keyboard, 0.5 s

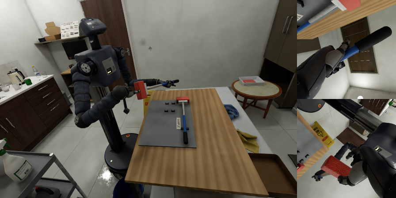R -149 412 791, 61 29 74, -78 36 51, 38, tips 15 10 124, 15 84 126, 6 44 74, -10 40 66, -22 39 60. L 154 491 1106, 81 -58 -6, -47 -71 53, 0, tips 64 -97 78, 22 -39 61, 6 -39 53, -12 -37 47, -28 -40 61. Base. Camera 1583, -7 51 86, 99 14 0

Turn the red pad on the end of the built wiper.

R> d6 f3 w9 i1 j1 x1
